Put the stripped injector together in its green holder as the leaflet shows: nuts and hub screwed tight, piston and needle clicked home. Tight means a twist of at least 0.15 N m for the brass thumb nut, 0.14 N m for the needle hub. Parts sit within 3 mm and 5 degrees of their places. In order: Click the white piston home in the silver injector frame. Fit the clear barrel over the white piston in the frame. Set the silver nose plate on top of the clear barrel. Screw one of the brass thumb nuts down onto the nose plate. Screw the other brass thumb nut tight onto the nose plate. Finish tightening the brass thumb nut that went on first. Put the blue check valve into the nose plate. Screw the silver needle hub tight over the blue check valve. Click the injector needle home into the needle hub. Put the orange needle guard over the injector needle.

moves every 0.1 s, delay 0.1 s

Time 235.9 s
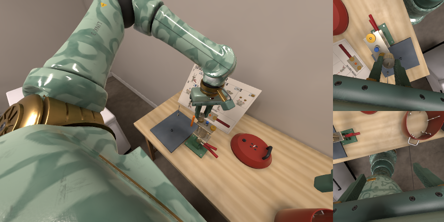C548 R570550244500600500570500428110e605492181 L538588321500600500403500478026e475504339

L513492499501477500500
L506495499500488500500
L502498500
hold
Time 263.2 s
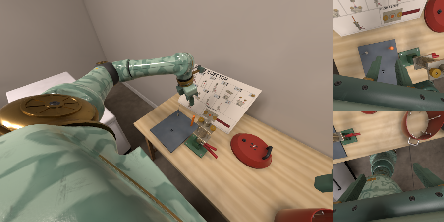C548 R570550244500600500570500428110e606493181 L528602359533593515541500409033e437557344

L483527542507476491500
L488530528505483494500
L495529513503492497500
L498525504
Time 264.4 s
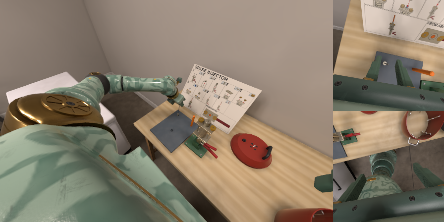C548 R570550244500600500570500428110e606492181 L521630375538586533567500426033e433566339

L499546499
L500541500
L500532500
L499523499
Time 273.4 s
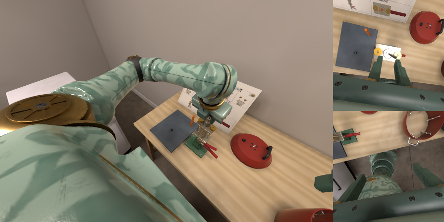C548 R570550244500600500570500428110e605492181 L540582315523595522567500426027e473543347

L497440497497501503500e504452498
L499452504498501502500e499466498
L500468511498500502500e498480498
L501492520497500503500
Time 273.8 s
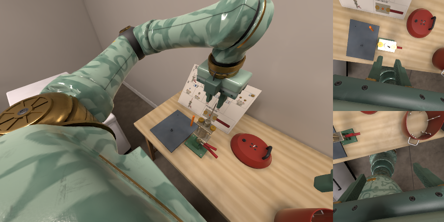C548 R570550244500600500570500428110e606492181 L539560315519597517567500426027e473528347

L502513527496500504500
L502533533496500505500
L502543537496500505503
L502548539495500505500
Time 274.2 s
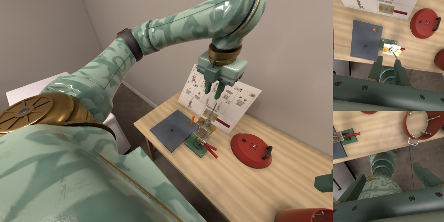C548 R570550244500600500570500428110e606492181 L540567327512599511567500426029e470538348

L502550539495500505500
L502551538495500505500
L502552536496500505500
L501555530497500504500
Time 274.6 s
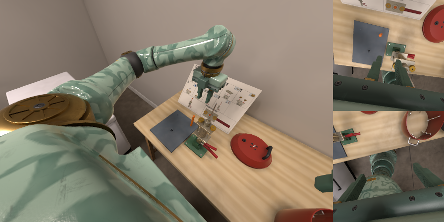C548 R570550244500600500570500428110e606492181 L540588343504600503567500426030e469554347

L501558522497500503500
L500559513
L500556505
L500544501
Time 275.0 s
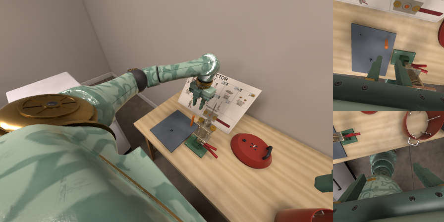C548 R570550244500600500570500428110e605492181 L540612351499600499567500425030e470568342

L501530499
L500515499
hold
hold
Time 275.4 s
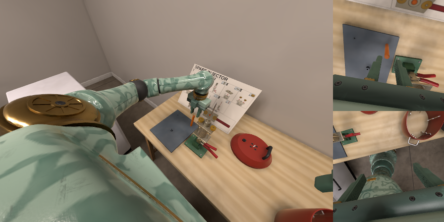C548 R570550244500600500570500428110e605492181 L540623351500600500566500425030e469572340

hold
L499514502500499500500
L497528503
L497535501
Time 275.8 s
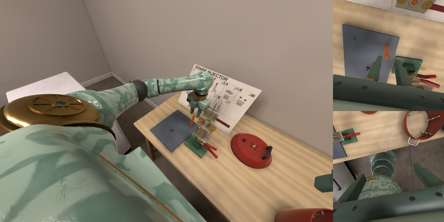C548 R570550244500600500570500428110e606492181 L540627352500600500567500426030e469575339

L499534500
L500529500
L500522500
L499511500
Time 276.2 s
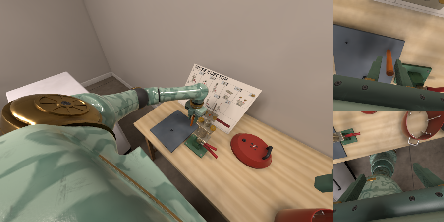C548 R570550244500600500570500428110e606492181 L540640352500600500566500425030e470580336

hold
L500499500
hold
L500500499500499500479
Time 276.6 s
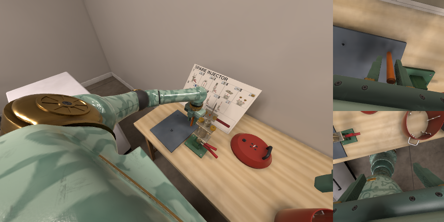C548 R570550244500600500570500428110e606492181 L540642352500600500566500425030e470581335

hold
hold
L500499500
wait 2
L500490500
L500481500
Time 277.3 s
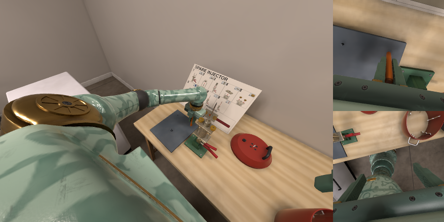C548 R570550244500600500570500428110e606492181 L540642352500600500567500426013e470580336

L500476500e498494504
L499475499500501500500
L499471499
L500464500
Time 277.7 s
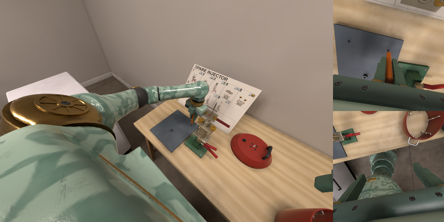C548 R570550244500600500570500428110e606492181 L540632352500600500567500425013e469576338

L500454500
L500444500
L499439500
L500438498
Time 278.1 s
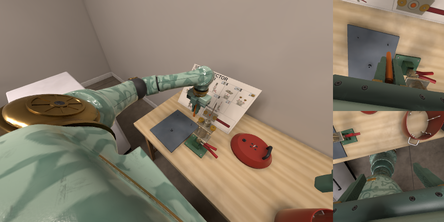C548 R570550244500600500570500428110e606492181 L540612352500600500567500426013e469565343

L500438493500501501500
L501439486
L502442477
L502446468500501501500
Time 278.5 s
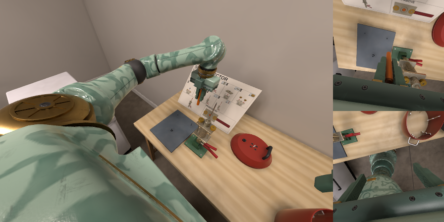C548 R570550244500600500570500428110e606492181 L540586348500600501567501426013e471548347

L502450461
L503453457500501501500
L503455456501501501500
L503456457
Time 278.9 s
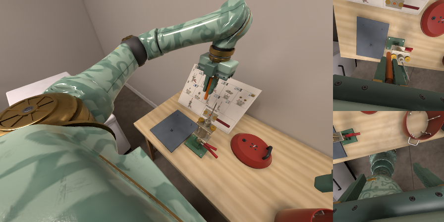C548 R570550244500600500570500428110e606492181 L541566333499600502566502425013e475530346

Re500500500 L503461460500500501500e513457489
L503471466
L502488478500500501500
L500503489
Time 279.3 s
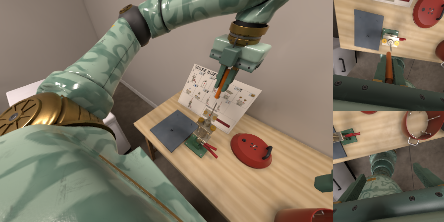C548 R570550244500600500570500428110e606492181 L543552318499600503566503425013e480517343

L500506496
hold
hold
hold
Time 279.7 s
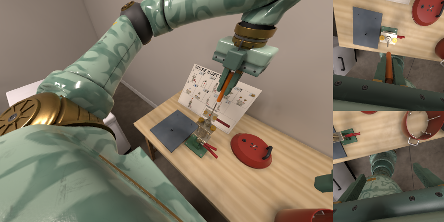C548 R570550244500600500570500428110e606492181 L543554316498600503566503425013e481518342

L502505507499500499500
L504510513499500498500
L503509510
hold
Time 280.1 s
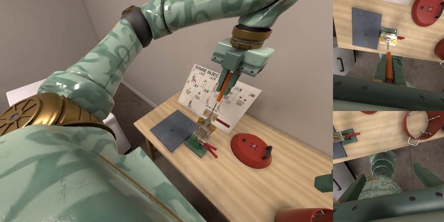C548 R570550244500600500570500428110e606492181 L544556319500600502566501425013e480521344

hold
hold
hold
L499500501
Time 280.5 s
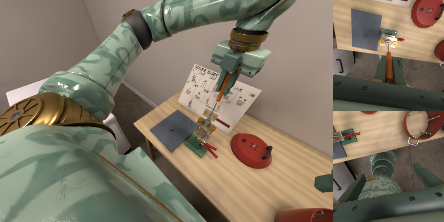C548 R570550244500600500570500428110e606492181 L544557319500600502566502425013e480521344

L500501500
L500503500
L500505500
L499505500
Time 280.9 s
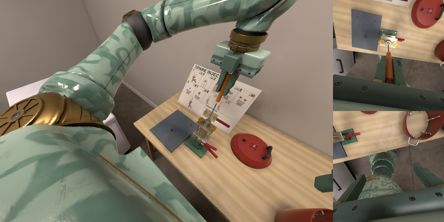C548 R570550244500600500570500428110e606492181 L544558319500600502566502425013e480522344

L499505500
L499505499
L500505499
hold
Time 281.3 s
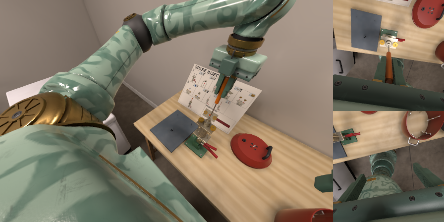C548 R570550244500600500570500428110e606492181 L544560319500600502566502425013e480524344

hold
hold
L499512500
L499526501
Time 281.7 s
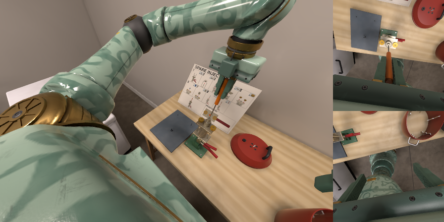C548 R570550244500600500570500428110e606492181 L544561319500600502566501425013e480525345

L500534501500500499500
L500534501
L500529500
L499523500500499500500
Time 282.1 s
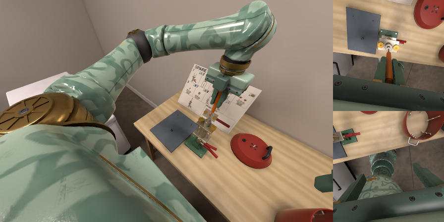C548 R570550244500600500570500428110e606492181 L544575320501600502566501425013e479536346

L499517501
L500512500
L500505500
hold
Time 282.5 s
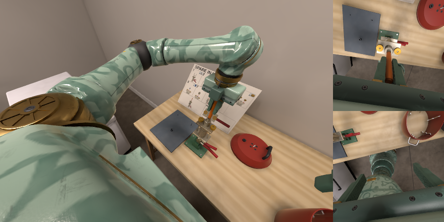C548 R570550244500600500570500428110e606492181 L544581320500600502566501425013e479540346

hold
L499500500501500500517
hold
hold
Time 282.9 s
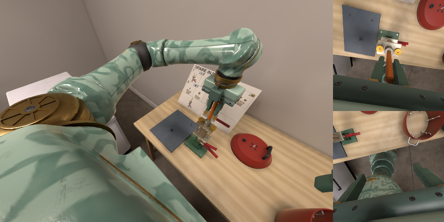C548 R570550244500600500570500428110e606492181 L544582320500600502566501425030e479540346

hold
hold
hold
hold
L500485499
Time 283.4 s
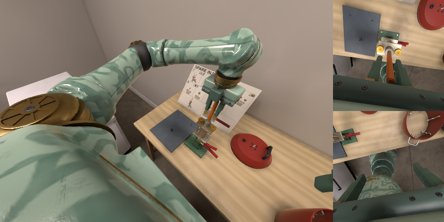C548 R570550244500600500570500428110e606492181 L544582320500600502566502425030e479540346

L500470499
L498458500
L494455500
L483464501499501500500
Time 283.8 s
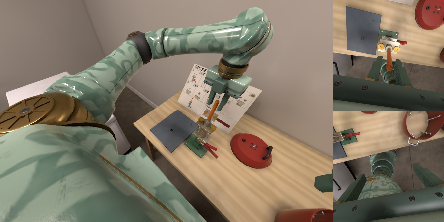C548 R570550244500600500570500428110e605492181 L543569320501600503567501425030e478528346

L470477502
L455489503
L444496504
L441500504499500501500
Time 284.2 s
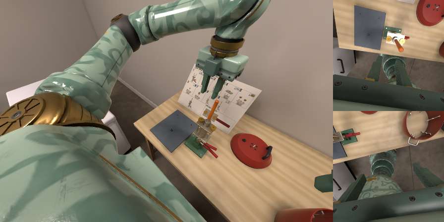C548 R570550244500600500570500428110e605493181 L529560321501600502566500425030e462524348

L446500503
L458500502
L471501501
L485501500
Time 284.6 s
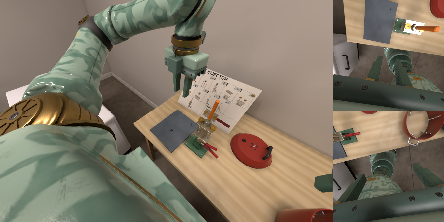C548 R570550244500600500570500428110e606493181 L509560322501600500566500425030e443525347

hold
hold
hold
hold
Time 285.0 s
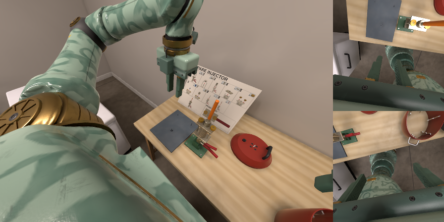C548 R570550244500600500570500428110e606492181 L507560322500600500566500425030e442525346

hold
hold
hold
hold
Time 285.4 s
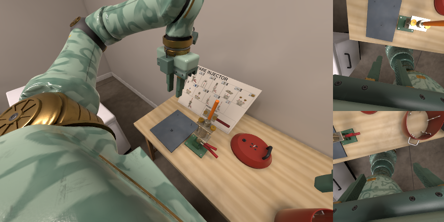C548 R570550244500600500570500428110e606492181 L507560322500600500566500425030e442525346

hold
hold
hold
hold
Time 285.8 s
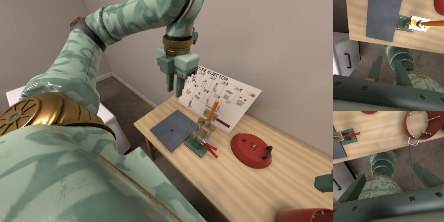C548 R570550244500600500570500428110e606492181 L507560322500600500566500425030e442525346

done
